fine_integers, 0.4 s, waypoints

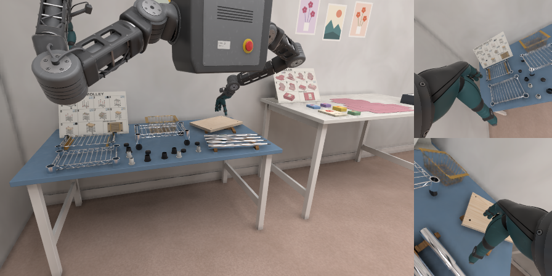R 447 -359 173, 0 -3 -100, 100 -9 0, 96, tips 15 -12 123, 21 106 124, 4 106 125, -13 107 122. L 295 458 500, 0 0 -100, -100 0 0, 96, tips 15 12 123, 21 -106 124, 4 -106 125, -13 -107 122. Base. Camera -744 535 529, 78 -52 -34, -55 -84 2
44730,-35935,17315,23004,21105,-291,9600,1501,-1210,12305,2110,10570,12422,396,10638,12530,-1254,10677,12160,29480,45799,49973,-22204,22222,-6,9600,1503,1197,12309,2111,-10565,12424,400,-10618,12530,-1255,-10691,12154,0,0,0

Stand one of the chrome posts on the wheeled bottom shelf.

38338,-38930,15874,27401,18104,-1936,9600,1492,-1200,12307,2113,10562,12425,393,10631,12533,-1256,10666,12164,29492,45799,49977,-22205,22212,4,9600,1501,1196,12309,2111,-10563,12425,400,-10617,12531,-1256,-10692,12153,-2,-5,0
